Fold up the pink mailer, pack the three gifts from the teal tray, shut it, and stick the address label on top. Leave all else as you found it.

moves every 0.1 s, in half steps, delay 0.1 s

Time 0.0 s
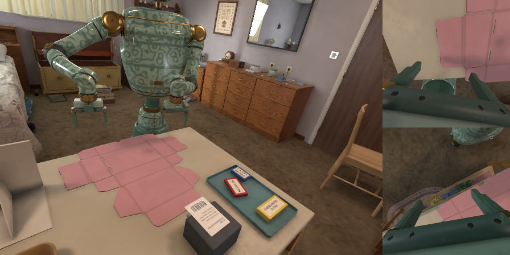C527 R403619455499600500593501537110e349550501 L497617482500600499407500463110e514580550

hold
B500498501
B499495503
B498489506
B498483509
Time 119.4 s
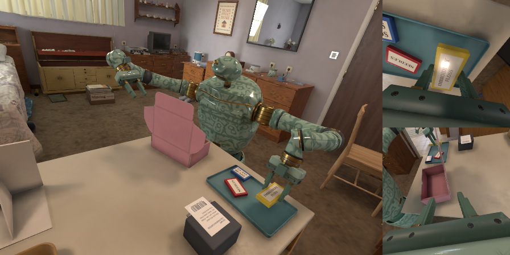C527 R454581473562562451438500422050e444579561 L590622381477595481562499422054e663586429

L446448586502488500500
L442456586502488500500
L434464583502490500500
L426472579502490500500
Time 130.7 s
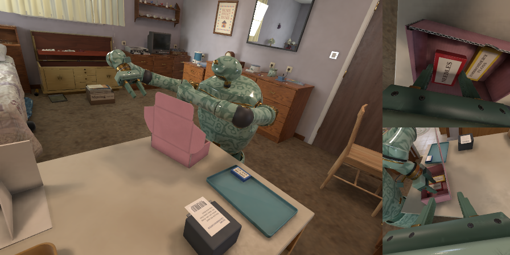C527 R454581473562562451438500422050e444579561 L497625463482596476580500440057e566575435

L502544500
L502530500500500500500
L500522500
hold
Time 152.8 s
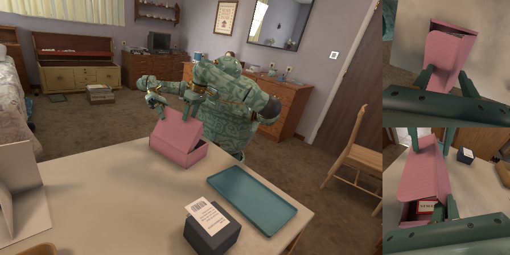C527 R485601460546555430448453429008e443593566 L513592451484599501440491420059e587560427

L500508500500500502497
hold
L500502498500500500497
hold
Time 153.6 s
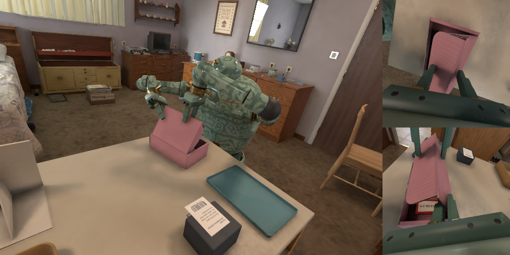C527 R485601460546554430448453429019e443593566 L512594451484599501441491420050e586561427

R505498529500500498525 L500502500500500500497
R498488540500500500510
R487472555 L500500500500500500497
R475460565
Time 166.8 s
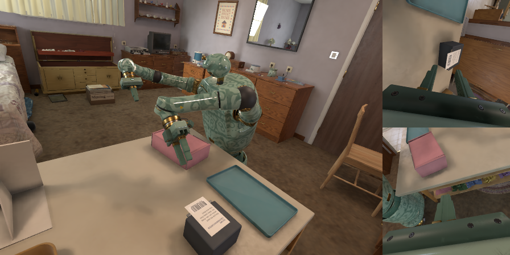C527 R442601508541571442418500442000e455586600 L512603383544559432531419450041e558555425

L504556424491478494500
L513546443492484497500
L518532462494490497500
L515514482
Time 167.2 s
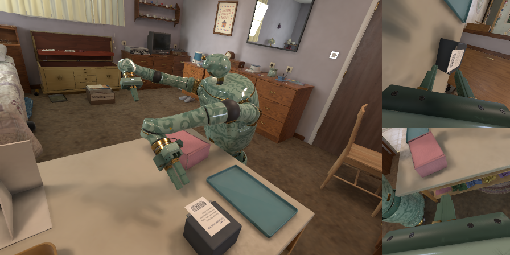C527 R442601508541571442418500442000e455586600 L512615368557553437535415460041e548568425

L507504495498500500500
hold
hold
L509500491500504500500
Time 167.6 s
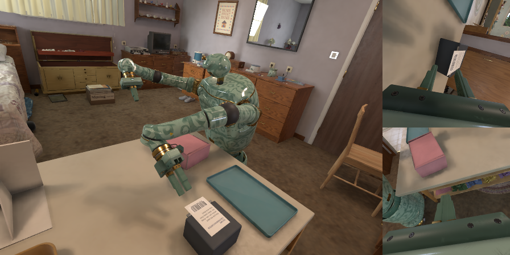C527 R442601508541571442418500442000e455586600 L513617366558552437535414462041e547570424

L521502481500506502500
L531502471500506502500
L536500465500506500500
L529500468
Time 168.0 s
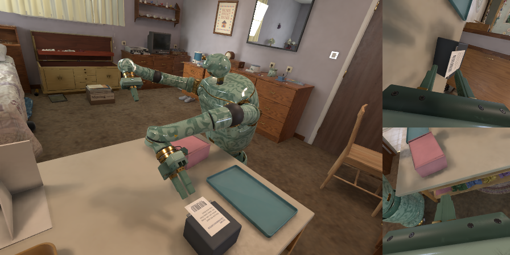C527 R442601508541571442418500442000e455586600 L517617362556552435534414461041e552570421

L520498477500502500460
L510496489
L504494499
L507494495
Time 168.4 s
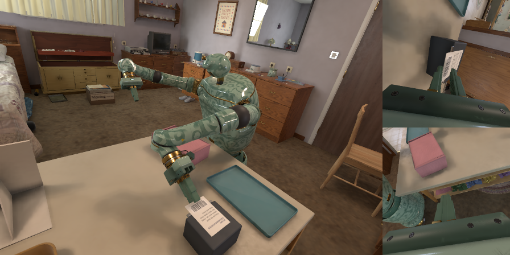C527 R442601509541571442418500442000e455586600 L520617358554552434533415460002e556569419

L507500497
hold
hold
L506504499
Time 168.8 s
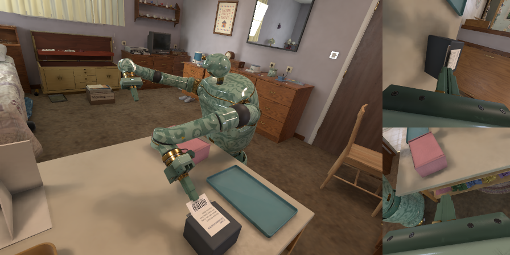C527 R442601509541571442418500442000e455586600 L521615357554551433533414461000e557569419

hold
hold
L506492499
L506476499
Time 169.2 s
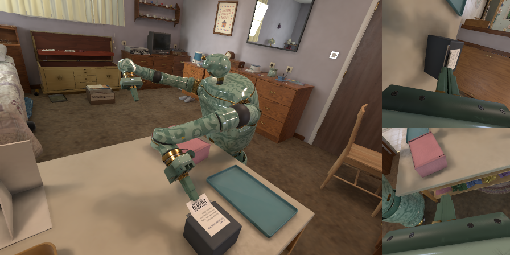C527 R442601509541571442418500442000e455586600 L521615357554551433533414461000e557569419

L507454497
L507442497
L505438497
L505436497
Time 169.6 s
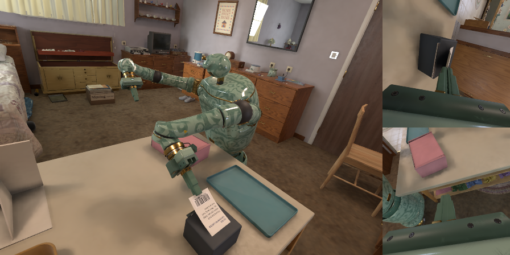C527 R442601508541571442418500442000e455586600 L522607356554552434533414460000e558564420

L507438495
L507438495
L505452495
L503466496
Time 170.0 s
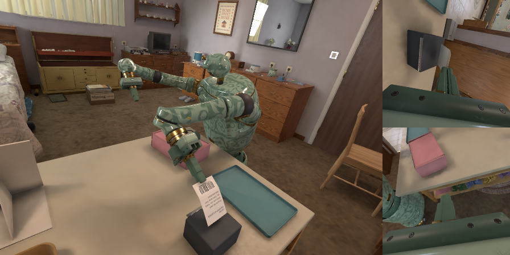C527 R442601508541571442418500442000e455586600 L523594355554552434533414460000e558559423

L502482498
hold
hold
hold
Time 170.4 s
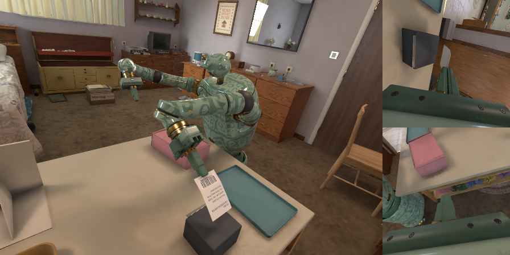C527 R442601508541571442418500442000e455586600 L523589355554552434533414460000e558557424

L497498520500516500500
L493498541500530500500e565474484
L491494565500538500500e575468488
L487494579502538500500
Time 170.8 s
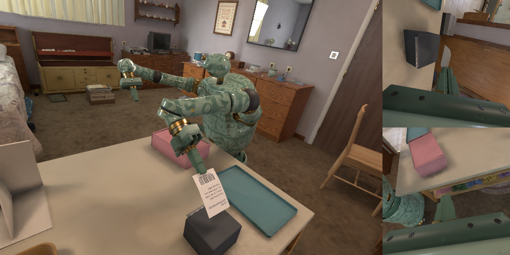C527 R442601508541571442418500442000e455586600 L522589359547551428528414457000e565554422

L486494587502538500500
L486496587502536500500
L486496585502536500500
L486496587504536501500
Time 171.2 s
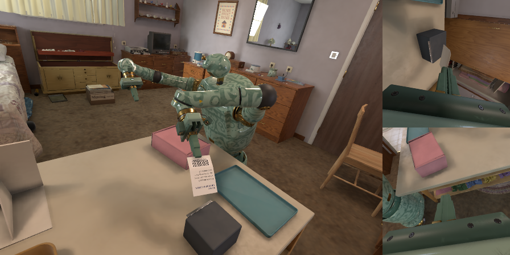C527 R442601508541571442418500442000e455586600 L519588377525551418514414451000e577548422

L486494587504538501500e531496497
L486494587502538500500e526508490
L486494585502538500500e519506493
L484496585502536500500e514500498
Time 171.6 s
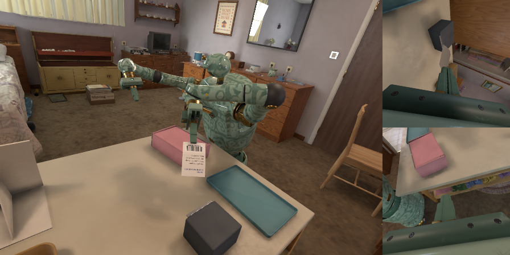C527 R442601508541571442418500442000e455586600 L516587395501552415500415448000e584547421

L484496587502536500500
L482498586502538498500
L480500584502538498500
L478502584502538500500
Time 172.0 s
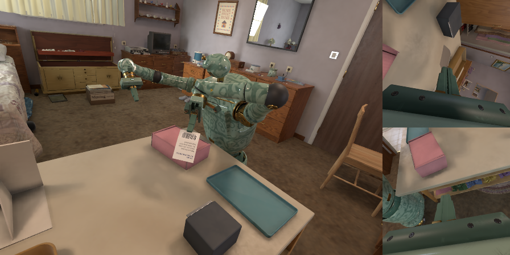C527 R442601508541571442418500442000e455586600 L512587413478553418485415449000e586546421

L474506583502538500500
L471510582504538501500
L467512582504538501500
L467514578502536500500
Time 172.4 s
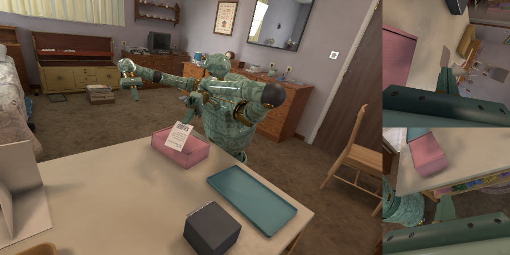C527 R442601508541571442418500442000e455586600 L507588431456554428472416454000e583546422

L472512560500526500500
L479508541
L490504523502504500500
hold
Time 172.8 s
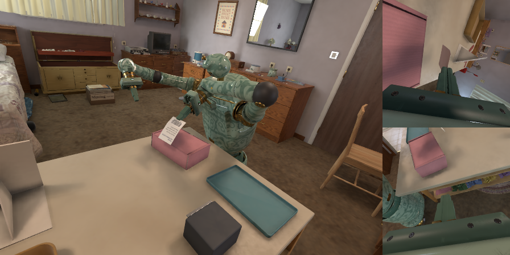C527 R442601508541571442418500442000e455586600 L501591444444554437464416460000e576546423

hold
hold
L498500502
L493498503500502500500 B499500501
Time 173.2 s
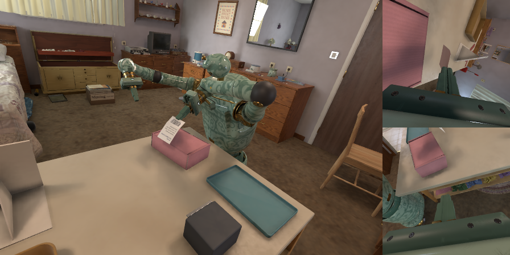C527 R442601508541571442418500442000e455586600 L501591445443554438464416459000e575546423

L487498504 B497500504
L481498507500504500500 B494501508
L470498511500506500500 B492501511
L464498512500506500500 B491501514
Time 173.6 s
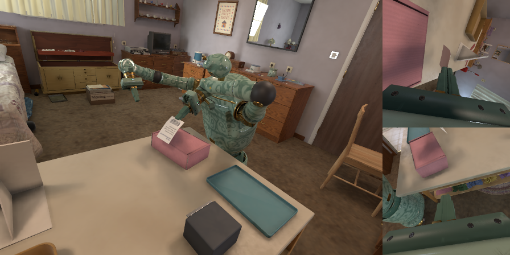C527 R444601507541571442419500441000e456586599 L500591445443555438463416460000e576546424

L455498515500506500500 B489502516
L449498516500508502500 B487502518
L446498518500508502500 B486502520
L442498521500508502500 B485502521
